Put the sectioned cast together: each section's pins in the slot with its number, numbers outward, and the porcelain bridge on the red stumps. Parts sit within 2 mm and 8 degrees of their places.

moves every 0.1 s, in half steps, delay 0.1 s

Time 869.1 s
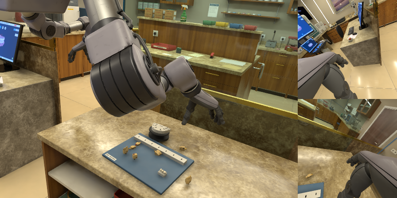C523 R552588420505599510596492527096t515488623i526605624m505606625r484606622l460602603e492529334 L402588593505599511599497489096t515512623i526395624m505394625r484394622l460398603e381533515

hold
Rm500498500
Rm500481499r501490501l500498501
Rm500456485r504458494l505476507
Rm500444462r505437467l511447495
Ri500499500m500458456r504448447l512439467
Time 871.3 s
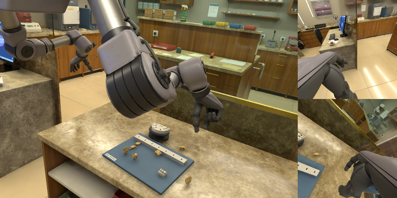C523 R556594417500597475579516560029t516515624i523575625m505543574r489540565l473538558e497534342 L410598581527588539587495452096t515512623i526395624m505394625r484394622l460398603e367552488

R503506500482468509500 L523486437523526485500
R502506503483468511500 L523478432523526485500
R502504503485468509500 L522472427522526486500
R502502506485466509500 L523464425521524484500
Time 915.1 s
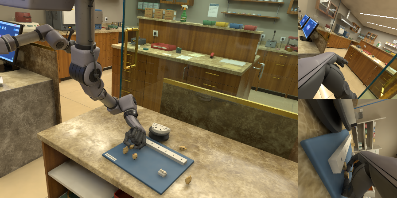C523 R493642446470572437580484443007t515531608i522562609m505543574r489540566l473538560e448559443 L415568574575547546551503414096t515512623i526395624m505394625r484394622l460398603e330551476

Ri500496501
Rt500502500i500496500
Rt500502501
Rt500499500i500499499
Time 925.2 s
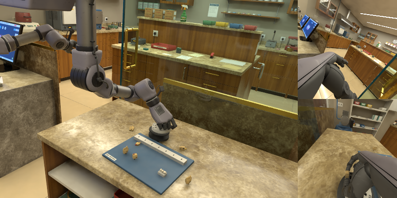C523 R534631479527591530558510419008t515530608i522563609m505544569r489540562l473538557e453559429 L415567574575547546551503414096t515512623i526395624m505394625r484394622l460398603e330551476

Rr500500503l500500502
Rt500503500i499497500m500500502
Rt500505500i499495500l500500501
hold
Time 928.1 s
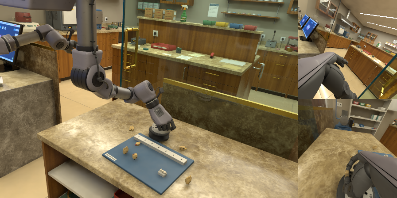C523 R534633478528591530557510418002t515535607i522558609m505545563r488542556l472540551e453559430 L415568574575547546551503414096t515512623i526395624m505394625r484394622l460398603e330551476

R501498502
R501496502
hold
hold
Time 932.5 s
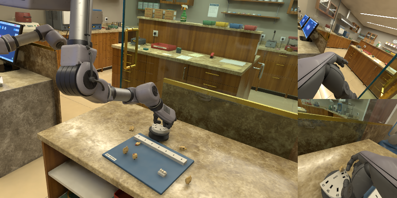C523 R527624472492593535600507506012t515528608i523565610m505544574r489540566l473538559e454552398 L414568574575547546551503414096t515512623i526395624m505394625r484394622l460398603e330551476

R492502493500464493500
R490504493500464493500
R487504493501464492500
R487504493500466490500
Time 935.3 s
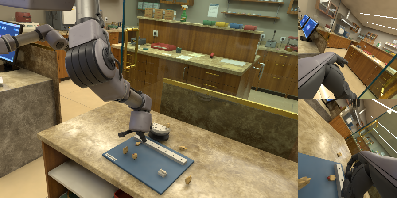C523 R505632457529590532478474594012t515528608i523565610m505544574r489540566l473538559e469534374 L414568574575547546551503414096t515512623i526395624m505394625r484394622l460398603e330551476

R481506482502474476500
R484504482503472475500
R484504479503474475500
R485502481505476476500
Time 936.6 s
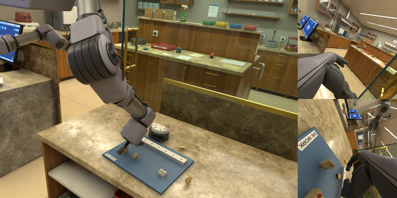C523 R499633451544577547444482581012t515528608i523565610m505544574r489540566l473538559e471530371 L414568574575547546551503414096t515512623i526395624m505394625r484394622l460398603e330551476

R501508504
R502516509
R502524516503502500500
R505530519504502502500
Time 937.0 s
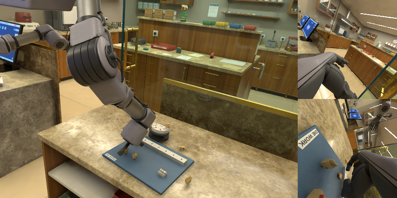C523 R499635452544576547444482581012t515528608i523565610m505544574r489540566l473538559e470532373 L414568574575547546551503414096t515512623i526395624m505394625r484394622l460398603e330551476

R508532517
R508528514
R506522508
R504514505
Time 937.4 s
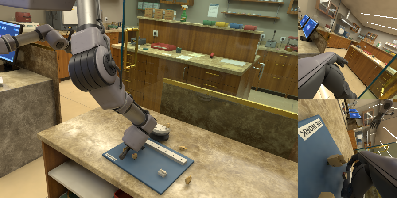C523 R501641455544576548444480581012t515528608i523565610m505544574r489540566l473538559e469538379 L415568574575547546551503414096t515512623i526395624m505394625r484394622l460398603e330551476

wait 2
Rt501499501
hold
Rt501499502
Rt501498502
Rt501500501i500498499
Rt501504501i500494500
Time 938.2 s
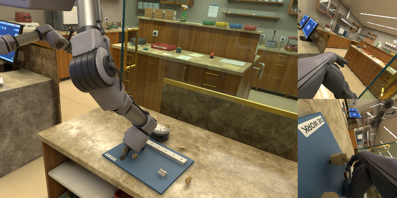C523 R501642455544576548444481581011t515529608i523565610m505544574r489540566l473538559e469539380 L415568574575547546551503414096t515512623i526395624m505394625r484394622l460398603e330551476

R500502500501500502500
Ri500495500
Rt501502500i500496500
Rt501502500
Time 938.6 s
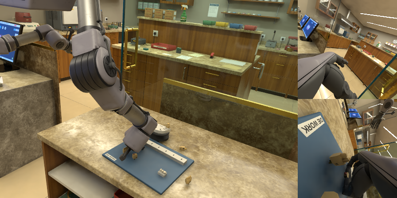C523 R501642455543576549445480581005t515532608i522560610m505544574r489540566l473538559e469539380 L415568574575547546551503414096t515512623i526395624m505394625r484394622l460398603e330551476

Rt501498500i500499500
Rt501501499i500497498m500500499r500500499l500500499
Rt502504498i500495497m500500497r500500497l500500497
Rt502506497i500494496
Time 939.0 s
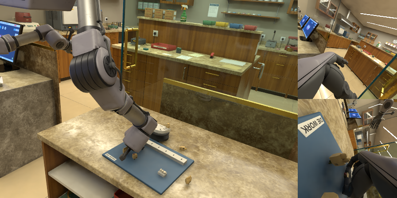C523 R501642456543576549445480581004t515532608i522558610m505544574r489540566l473538559e469540381 L414568574575547546551503414096t515512623i526395624m505394625r484394622l460398603e330551476

Rm500500497r500500497
Rt501506498i499494497m500500497r500500497l500500498
Rt501503500i500496499m500500497l500500498
Rt501502500i500497499m500500497r500500497l500500498
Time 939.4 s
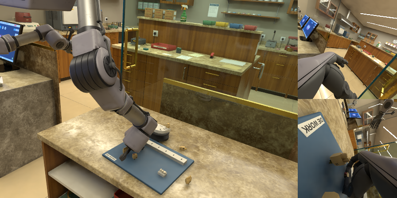C523 R501642455543576549445480581002t515533607i522557609m505544570r489540562l473538556e469540381 L415568574575547546551503414096t515512623i526395624m505394625r484394622l460398603e330551476

Rt501503500m500500497l500501498
R500498500t501504499i500496498m500500497r500501498
R500492500i500495498m500500497r500501498l500501498
R500482500i500496498r500501498
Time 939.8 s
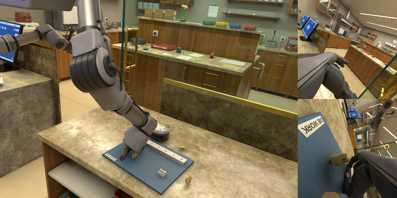C523 R501642455543576549445480581003t515533608i522557609m505544566r489540559l473539553e469539380 L414568574575547546551503414096t515512623i526395624m505394625r484394622l460398603e330551476

R500476500t501503499i500497499m500501499r500501499l500501499
R500478500
R500484500m500500501l500500501
Rr500500501
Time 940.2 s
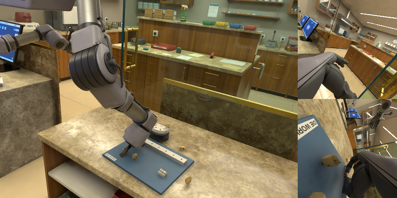C523 R501638455543576548445480581003t515533608i522557610m505545564r488542557l472539552e469537377 L415568574575547546551503414096t515512623i526395624m505394625r484394622l460398603e330551476

R501496502
hold
hold
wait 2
R499498496498498497500
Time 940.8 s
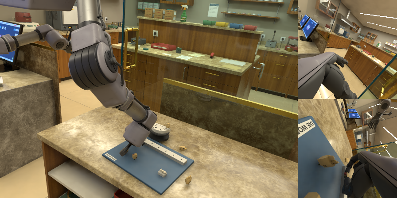C523 R501636455543576549445480581003t515533608i522557610m505544565r488542558l473539553e470536376 L414568574575547546551503414096t515512623i526395624m505394625r484394622l460398603e330551476

R501496492496492495500
R504492482491486492500
R506488475489480489500
R507484470486476485500
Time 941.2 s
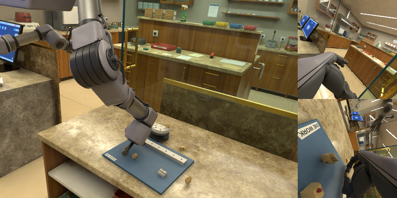C523 R502635453543576548438486577003t515533608i522557610m505544565r488542558l473539553e471534375 L414567574575547546551503414096t515512623i526395624m505394625r484394622l460398603e330551476

R506484468486472485500t500502499m500500501
R507484467485470484500
R508484464484470482500
R508484464484472482500
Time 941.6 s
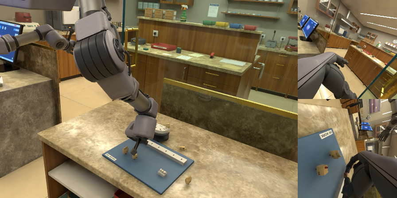C523 R503632446542577549423501564003t515533608i522557610m505544566r488542558l473539553e474528370 L414568574575547546551503414096t515512623i526395624m505394625r484394622l460398603e330551476

R505486464484472482500t501504499i500496498
R504490462484472482500
R504492462484470482500
R504494462484470482500
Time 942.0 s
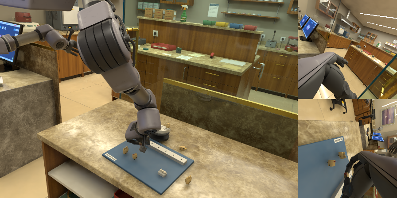C523 R504629438541577548413518546003t515533608i522557610m505544566r488542558l473539553e478522366 L414568574575547546551503414096t515512623i526395624m505394625r484394622l460398603e330551476

R503494465484470482500
R503494465484472482500
R503494465484472482500
R503494468484472482500
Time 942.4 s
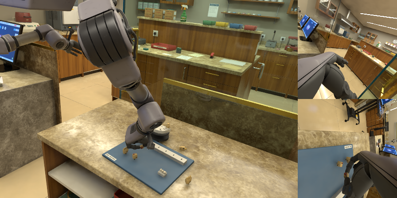C523 R504628431541578548409533524003t515533608i522557610m505544566r488542558l473539553e479517364 L414568574575547546551503414096t515512623i526395624m505394625r484394622l460398603e330551476

R502494470484472482500
R504496472484474482500
R504496469483474481500
R505496471483472481500
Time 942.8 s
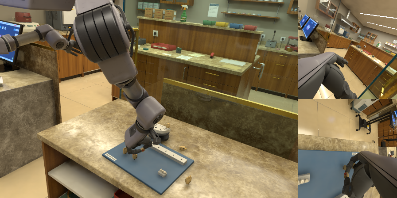C523 R505627425541578547411546501003t515533608i522557610m505544566r488542558l473539553e477515362 L414568574575547546551503414096t515512623i526395624m505394625r484394622l460398603e330551476

R504496472484474479500
R503494475485474481500
R503494475484474482500t500503499
R505496474483474481500
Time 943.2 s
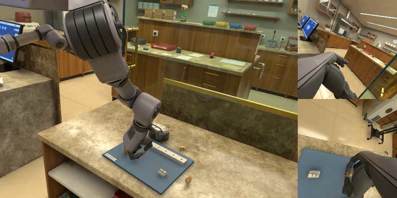C523 R506626419542578546420556478003t515533608i522557610m505544566r488542558l473539553e473514360 L414568574575547546551503414096t515512623i526395624m505394625r484394622l460398603e330551476

R503496475484476479500
R503494475483476478500
R506494478481476479500m500500499
R506496478481476479500t501504499i500495497
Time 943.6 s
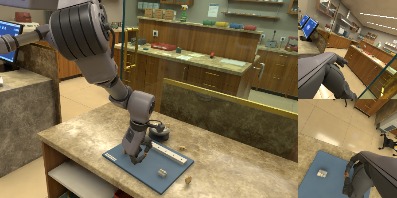C523 R507625413545577544435563458003t514533608i522557610m505544566r488542558l473539553e467514359 L414568574575547546551503414096t515512623i526395624m505394625r484394622l460398603e330551476

R506496478481476479500i500494497m500500498r500500499l500501499
R505496476481476479500i500495497
R504494479481476482500t501503500i500496498
R504494479481476482500t501503499
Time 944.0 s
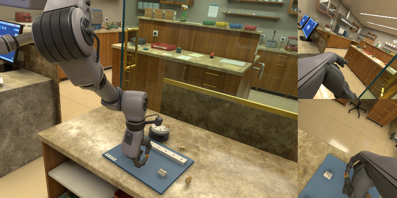C523 R508624409548577543453564439003t514533608i522557610m505544564r488542558l472540552e460517359 L414568574575547546551503414096t515512623i526395624m505394625r484394622l460398603e330551476

R506494478480476480500m500500501r500500501l500499501
R504496479479478479500t501504499
R504496482479478479500i500495497
R505496484480478480500t501505498i499494497m500501499r500501499l500501499
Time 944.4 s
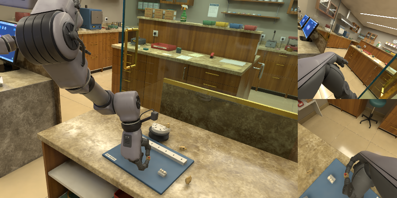C523 R509623404552576540472559424003t514533608i522557610m505544565r488542558l473539553e452519360 L414568574575547546551503414096t515512623i526395624m505394625r484394622l460398603e330551476

R507496482480476480500t501503499i500496498
R508496484478478481500m500501500r500500499l500500499
R506496485477478480500t501504499m500499501r500499500l500499500
R506496485477478480500t501503499
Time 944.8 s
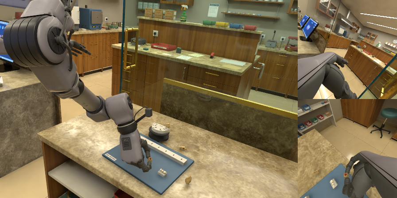C523 R511622401555575537493548412003t514533608i522556610m505545564r488542557l472540552e445521362 L414568574575547546551503414096t515512623i526395624m505394625r484394622l460398603e330551476

R503496485475476481500t501504499r500500501l500500501
R505496486477478483500
R505496486477478483500
R506498488477478483500
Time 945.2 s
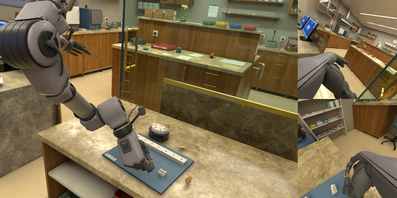C523 R512621398559574533513532406003t514533608i522556610m505544565r488542558l472539553e440524365 L414568574575547546551503414096t515512623i526395624m505394625r484394622l460398603e330551476

R504498489479480483500m500500501
R502498493486486488500
R502498496490492493500
R503500498495496496500
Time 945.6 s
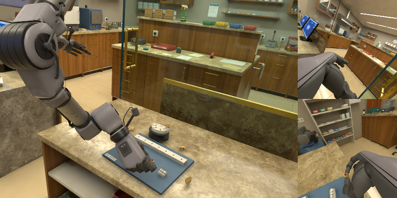C523 R513620396562572531528517405003t514533609i522556610m505544566r488542558l472539553e438525366 L414568574575547546551503414096t515512623i526395624m505394625r484394622l460398603e330551476

hold
hold
hold
B500500501
B505503509
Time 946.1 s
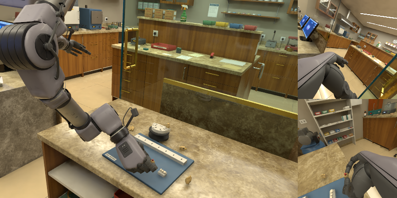C523 R513620395562572531529515406003t514533609i522556610m505544566r488542558l472539553e438525366 L414568574575547546551503414096t515512623i526395624m505394625r484394622l460398603e330551476

B514510525
B523519543
B531525557
B536530567
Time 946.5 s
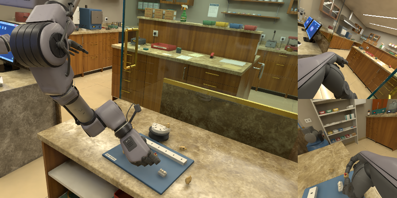C523 R516620408560572535535515408003t514533609i522557610m505544566r488542558l472539553e443525375 L407568580572547551557503418096t515512623i526395624m505394625r484394622l460398603e328551477

R500500503 B538531570
B535529566
B531526559
B525520547
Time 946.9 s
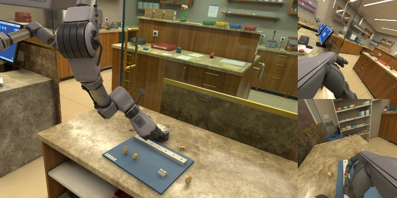C523 R520620451553572545552516416003t514533609i522557610m505544566r488542558l472539553e455525403 L380567598561547564571503430096t515512623i526395624m505394625r484394622l460398603e322551482

B516512530
hold
hold
hold
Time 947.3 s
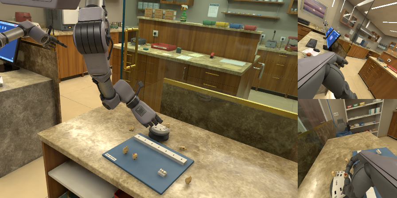C523 R519620472548572550559516421003t514533609i522556610m505544566r488542558l472539553e459525418 L366567605554547569578503437096t515512623i526395624m505394625r484394622l460398603e319551484

hold
hold
hold
R500502500
R500504500
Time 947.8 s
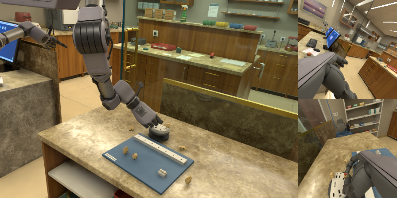C523 R520620470548572550559515421003t514533609i522556610m505544566r488542558l472539553e459525417 L366568604555547569577503437096t515512623i526395624m505394625r484394622l460398603e320551483

R499508498
R499510498
R499514498
R497514500
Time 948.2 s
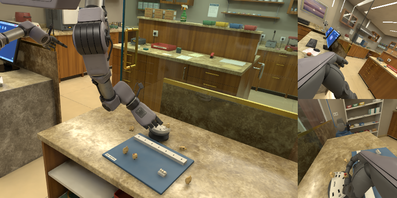C523 R519622470548572550559515421003t514533609i522556610m505544566r488542558l472539553e459526418 L366568604555547569577503437096t515512623i526395624m505394625r484394622l460398603e320551483

R497514500
R499512498
R500510500
hold
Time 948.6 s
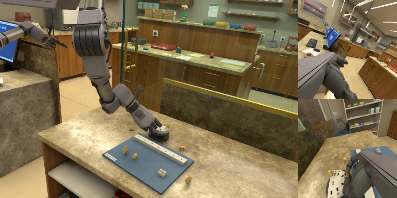C523 R519624470548572550559516421003t514533609i522556610m505544566r488542558l472539553e458528419 L366568604554547569578503437096t515512623i526395624m505394625r484394622l460398603e320551483

hold
hold
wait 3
R511502504498502501500
R523502510500504503500
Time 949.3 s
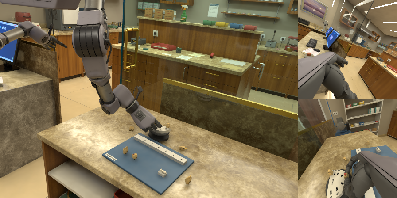C523 R519625470548572550559515421003t514533609i522557610m505544566r488542558l472539553e458528420 L366568604555547569577503437096t515512623i526395624m505394625r484394622l460398603e320551483

R539502518500504503500
R546504520500504503500
R547504522500506503500
R540506520500506503500
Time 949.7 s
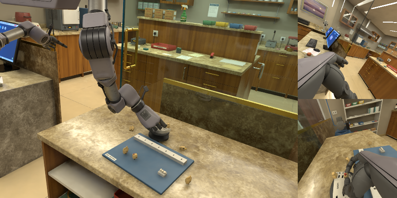C523 R525626472548573549557516420003t514533609i522557610m505544566r488542558l472539553e463530422 L366568604555547569577503437096t515512623i526395624m505394625r484394622l460398603e320551483

R528510514500504503500
R516512508
R509512505
R505508506
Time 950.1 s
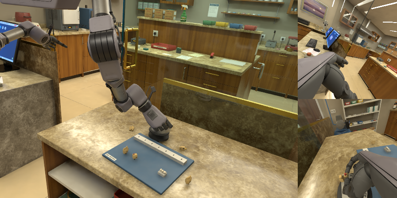C523 R532627476548574547554517418003t514533609i522557610m505544566r488542558l472539553e468533425 L366568604555547569577503437096t515512623i526395624m505394625r484394622l460398603e320551483

R502506503
R500506500
R499508498
hold
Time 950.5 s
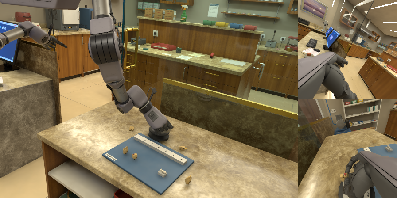C523 R533629476548574547554517418003t514533609i522557610m505544566r488542558l472539553e468534427 L366568604555547569578503437096t515512623i526395624m505394625r484394622l460398603e320551483

hold
R500502500t502504499
hold
hold
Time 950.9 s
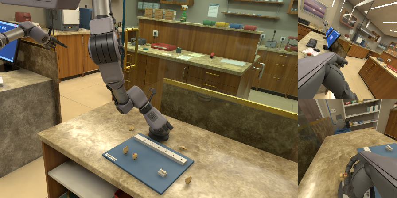C523 R533630476548574547554517418003t514533608i522556610m505544566r488542558l472539553e467534427 L366568604555547569578503437096t515512623i526395624m505394625r484394622l460398603e320551483

Rt501505498i500495497m500500499
Rt501506498i500494497m500501498r500500499l500500499
Rr500500498
Rt501504499i500496498m500501498
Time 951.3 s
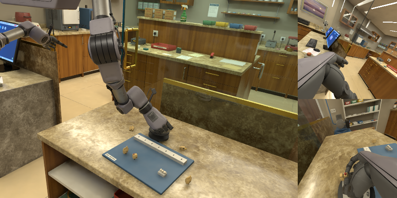C523 R533630476548574547554517418003t515533608i522556610m505544565r488542558l472539553e467534427 L366568604555547569577503437096t515512623i526395624m505394625r484394622l460398603e320551483

Rm500499500r500500499
Rm500499501r500500501
Rt500504499l500500501
R500504500m500500501r500500502
R500506500
R500506500
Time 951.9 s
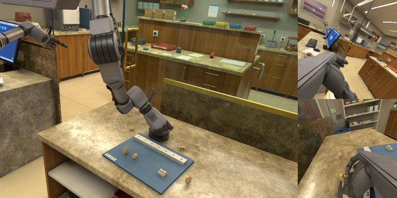C523 R533630476548574547554517418003t515533608i522556610m505544565r488542558l472539553e467534427 L366568604555547569577503437096t515512623i526395624m505394625r484394622l460398603e320551483

R500506500t501505498i500495497m500500499r500500499l500500499
Rt501506498i499494497
Rt501507498m500501498r500501498l500501498
Rt501508497i499493496
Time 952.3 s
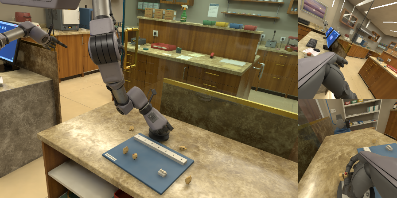C523 R533631476548574547554517418003t515532608i522556609m505544564r488542558l472539552e467535428 L366568604555547569577503437096t515512623i526395624m505394625r484394622l460398603e320551483

hold
Rt501506498i500495498
Rt500502499i500498499
Rt500499500i500501500r500500501
hold
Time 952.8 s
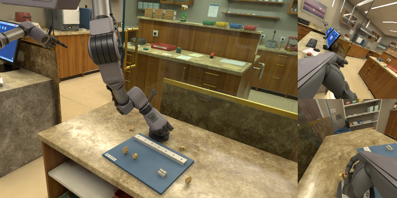C523 R533631476548574547554517418003t515532608i522556609m505545563r488543556l472540551e467535428 L366568604555547569577503437096t515512623i526395624m505394625r484394622l460398603e320551483

R498504504t500499500i500501500
Rt500499500i500501500
Rt500497500i500503500
Rt500496500i500504500r500499500
